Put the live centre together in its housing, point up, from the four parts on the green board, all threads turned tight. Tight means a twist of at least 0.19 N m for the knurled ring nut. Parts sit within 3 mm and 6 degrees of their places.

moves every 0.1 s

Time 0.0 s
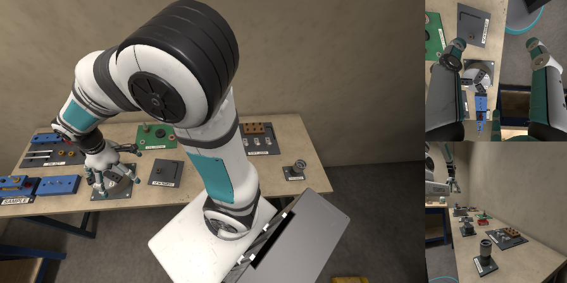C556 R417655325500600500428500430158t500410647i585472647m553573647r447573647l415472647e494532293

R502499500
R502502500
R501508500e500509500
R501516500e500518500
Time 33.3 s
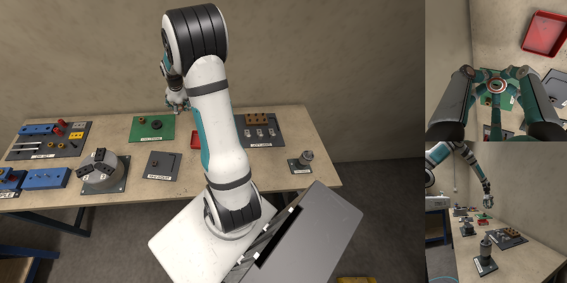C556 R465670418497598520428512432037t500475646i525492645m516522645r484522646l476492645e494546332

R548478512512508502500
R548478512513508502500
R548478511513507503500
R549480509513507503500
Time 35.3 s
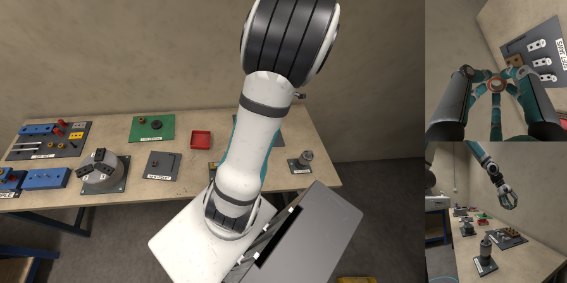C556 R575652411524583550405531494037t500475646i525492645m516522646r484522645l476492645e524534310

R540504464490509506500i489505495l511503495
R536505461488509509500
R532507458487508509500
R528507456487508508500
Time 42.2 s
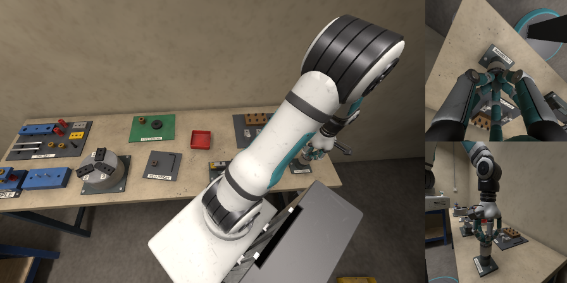C556 R607680356500600501402500520020t500481647i516495646m511514646r490514646l484495646e551544314

R499521499i502499501m500501501l497499501
R498519499i502498502r499501502l497498502
Rt500499500m501501502
Rr499502502l496498502
Ri503498503m501502503r498502503l496498503
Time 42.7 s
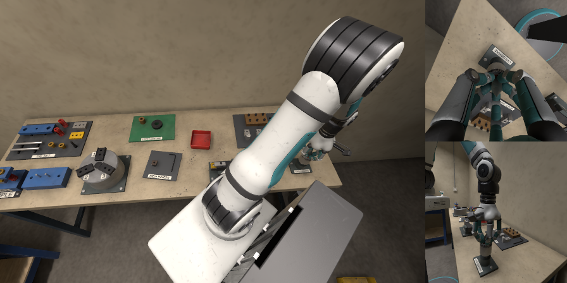C556 R608681356500600501402500520019t500481646i516495645m510514645r490514645l484495645e552544315

Ri503498503r498503503
Rt500501499i501499501m501501501r499501501l498499501
Rt500505498i496501498m497497498r503497498l504501498
Rt500508496i491503495m494493495r506493495l509503495
Rt500509496i489503495m493491495r507491495l510503495
R498512499t500505497i494501497m496494497r504495497l505501497
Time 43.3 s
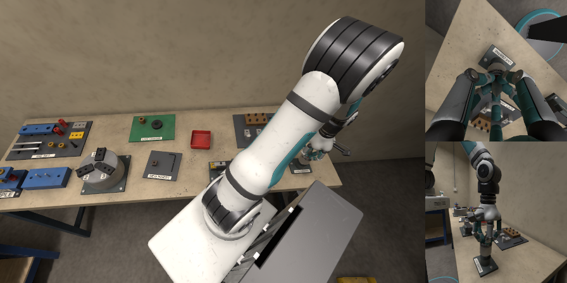C556 R608681356501600501402500520018t500482645i515496644m510514644r490513644l486496644e552544315

R498502499t500492500i508496501m504506501r496506501l491497501
R498495499t500479501i522492502m513517502r487518502l478493502
R499488500t500476502i525492503m515521503r485521503l475492503
R498477503t500481502i519494502l481494502
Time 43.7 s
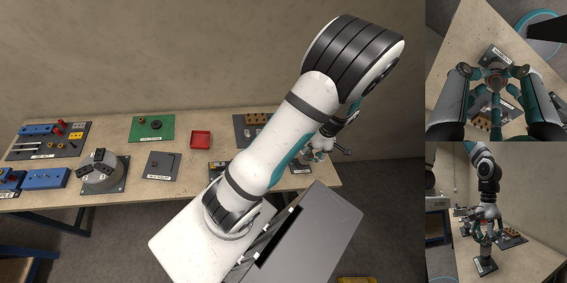C556 R606679355500600500402500520052t500464646i531490646m519527646r481527646l469490646e549543313

R496466507t500492500
R492464518503498497500t500498500m502503500r498503500
R487470532508494493500
R482478542511492491500
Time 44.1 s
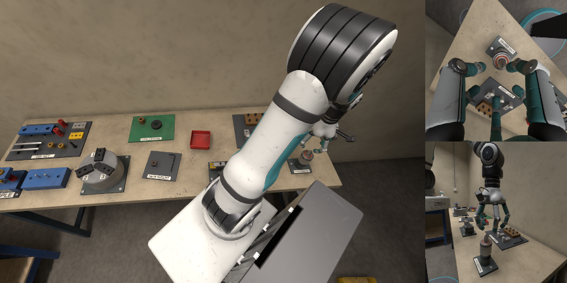C556 R604665364505600506401504516069t500457647i541487647m525534647r475534647l460487647e541538309

R480483547511491491500
R480486549511491492500
R480488549512491492500
R479488548512491491500
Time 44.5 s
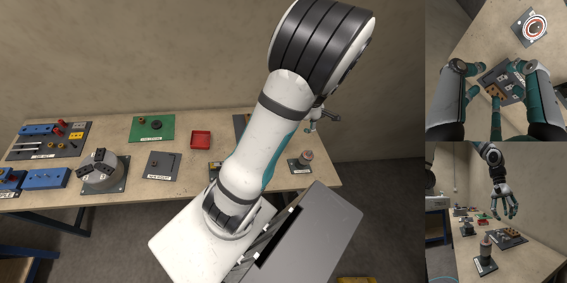C556 R596659385516596523401515504070t500457647i541487647m525534647r475534647l459487647e534536310

R476488547512491491500
R472489545513491491500
R468490542513491490500
R463491537512490492500
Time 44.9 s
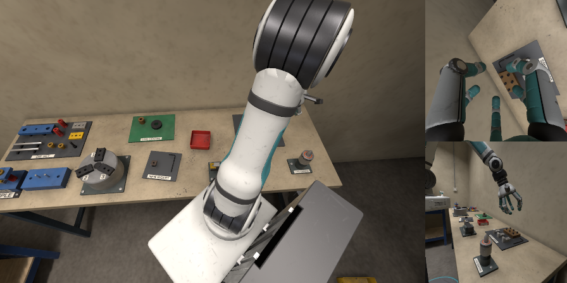C556 R585654406525587542405530495070t500457647i541487647m525534647r475534647l459487647e528535311

R459492533509490495500
R455493528505490497500
R451495523502489499500
R448496517501489501500
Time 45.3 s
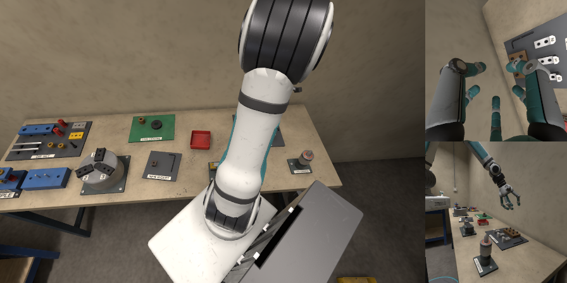C556 R568651418523582553408536485070t500457647i541487647m525535647r475534647l459487647e523535313

R447497513501489502500
R446499509501489502500
R445499506500490501500
R444499504500491501500
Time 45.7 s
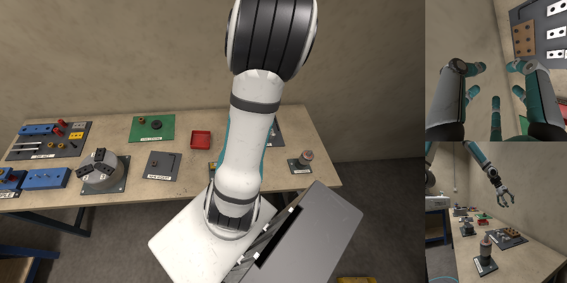C556 R542650424512582556411534469070t500457647i541487647m525535647r475534647l459487647e518534312

R444500504500490501500
R445501504500490502500
R445501504501490502500
R445503503501490501500
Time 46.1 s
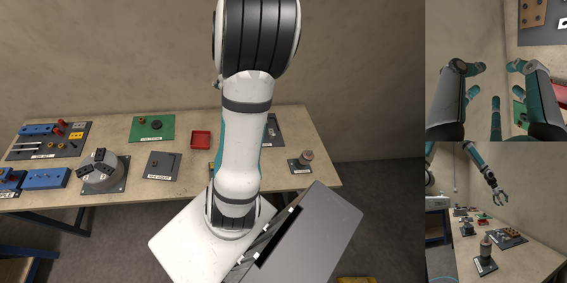C556 R521650426504582557415533458070t500457647i541487647m525535647r475534647l459487647e514534312

R445505501500490501500
R445507500499490501500
R446508499497490501500
R446510498494491499500
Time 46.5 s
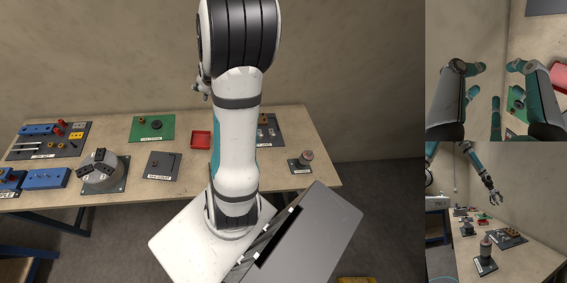C556 R494654427493583556423532444070t500457647i541487647m525535647r475534647l459487647e509535316

R446511498490492497500
R446514497488492496500
R448515497487491496500
R449516495487491496500
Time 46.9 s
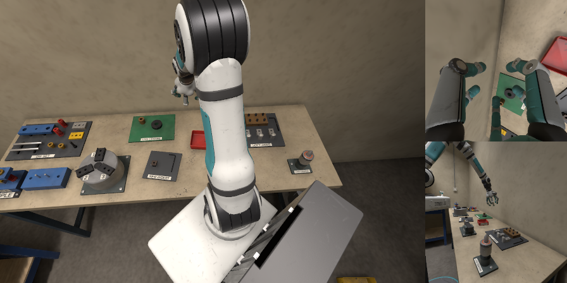C556 R470660426493591540433525430070t500457647i541487647m525535647r475534647l459487647e500540324

R450518494487492497500
R450519493487492497500
R450520493488492496500
R451520493488492496500
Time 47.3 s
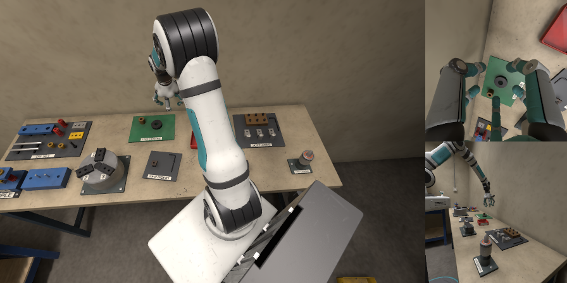C556 R448669423495598521444514419070t500457647i541487647m525535647r475534647l459487647e488550335

R451521493487492496500
R456527494488493497500
R463536495490494497500
R475541496493496498500
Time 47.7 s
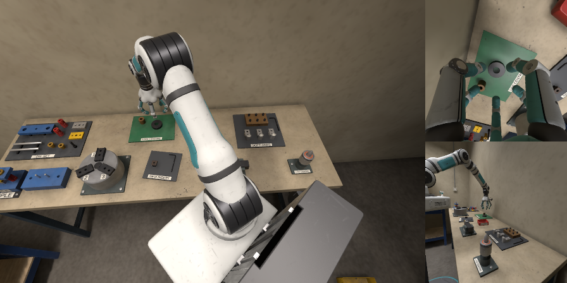C556 R430679421499600504452503412070t500457647i541487647m525535647r475534647l459487647e475566345

R487542498
R497534499
R500522499
R501510500
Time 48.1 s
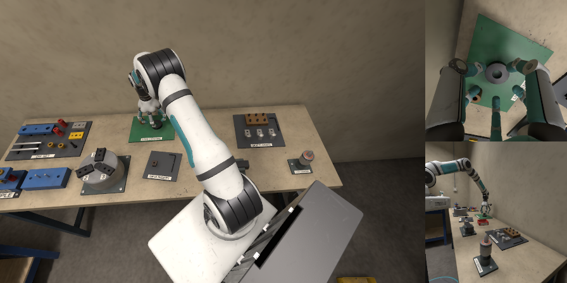C557 R425697420500600500454500411070t500457647i541487647m525535647r475534647l459487647e471576349

R501503500
hold
R501499499
hold
R501502499
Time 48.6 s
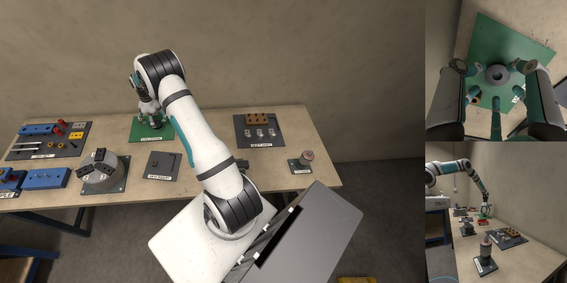C557 R425698420500600500454500411070t500457647i541487647m525535647r475534647l459487647e471576350

R502508499
R503512499
R503514499
R502513498
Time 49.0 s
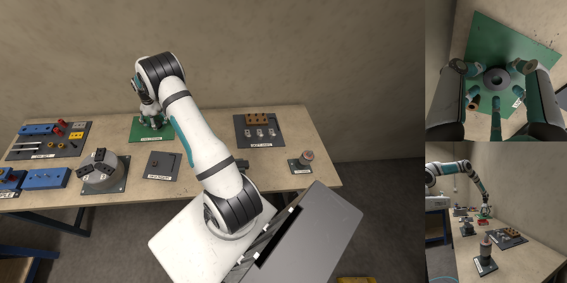C557 R426703419500600500454500411070t500457647i541487647m525535647r475534647l459487647e470579351

R502511499
R501506500
hold
R501500499
